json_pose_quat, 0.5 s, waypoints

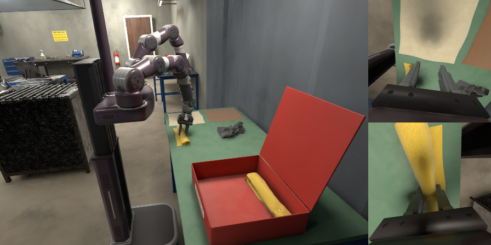R 311 135 20, -23 -1 -97, -97 -2 23, 32. L 374 346 159, -1 0 -100, 100 0 -1, 48. Base. Camera 187 -1088 631, 10 91 -40, 99 -13 -4
{"right": {"position": [0.311, 0.135, 0.020], "rotation": [0.084, 0.710, -0.694, -0.081], "gripper": 0.032}, "left": {"position": [0.374, 0.346, 0.159], "rotation": [0.001, -0.707, -0.707, 0.004], "gripper": 0.048}, "base": [0.000, 0.000, 0.000]}

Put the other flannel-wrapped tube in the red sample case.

{"right": {"position": [0.366, 0.022, 0.146], "rotation": [0.023, 0.706, -0.707, -0.020], "gripper": 0.022}}
